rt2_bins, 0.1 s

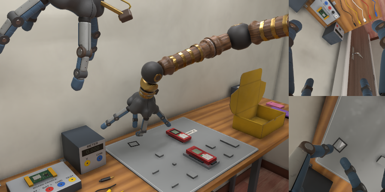R 805 -72 88, 31 -10 -94, -72 62 -30, 29, tips 0 -24 179, 146 0 157, 0 25 179, -146 0 158. L 705 409 502, 48 14 -87, -87 19 -45, 195, tips 0 110 179, 110 0 179, 0 -110 179, -110 0 179. Camera 229 787 606, 50 -80 -34, -85 -53 1

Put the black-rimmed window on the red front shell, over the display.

0 128 128 126 128 130 128 216 128 128 128 128 128 128 128 128 128 128 128 128 128 128 128 128 128 128 0 128 128 128 128 128 128 128 128 128 128 128 128
